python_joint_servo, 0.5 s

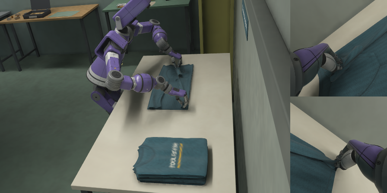R joints 72 74 -72 113 -162 41 -109, 523 -315 836, 23 -1 -97, 97 -1 23, 0, tips 15 37 125, 21 50 126, 4 49 125, -13 47 122. L joints 92 67 -91 137 28 -72 81, 418 191 861, 0 0 -100, -100 1 0, 0, tips 14 -40 125, 22 -50 126, 2 -50 126, -12 -47 122. Torso joints 415. Base. Camera 754 -1937 1858, -25 83 -50, 97 21 -13
right.servo_j([1.261, 1.289, -1.257, 1.976, -2.830, 0.724, -1.896])
right.gripper.move(0.000)
right.move_thumb(0.015, 0.037, 0.125)
right.move_index(0.021, 0.050, 0.126)
right.move_middle(0.004, 0.049, 0.125)
right.move_ring(-0.013, 0.047, 0.122)
left.servo_j([1.601, 1.167, -1.583, 2.394, 0.490, -1.260, 1.411])
left.gripper.move(0.000)
left.move_thumb(0.014, -0.040, 0.125)
left.move_index(0.022, -0.050, 0.126)
left.move_middle(0.002, -0.050, 0.126)
left.move_ring(-0.012, -0.047, 0.122)
torso.move(0.415)
base.move(0.000, 0.000, 0.000)

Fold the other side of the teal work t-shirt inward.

right.servo_j([1.265, 1.275, -1.263, 1.957, -2.805, 0.724, -1.917])
right.move_thumb(0.020, 0.076, 0.104)
right.move_index(0.018, 0.026, 0.114)
right.move_middle(0.005, 0.038, 0.119)
left.servo_j([1.535, 1.163, -1.608, 2.383, 0.398, -1.235, 1.446])
left.move_thumb(0.021, -0.079, 0.104)
left.move_index(0.018, -0.026, 0.113)
left.move_middle(0.005, -0.038, 0.119)
left.move_ring(-0.012, -0.048, 0.122)
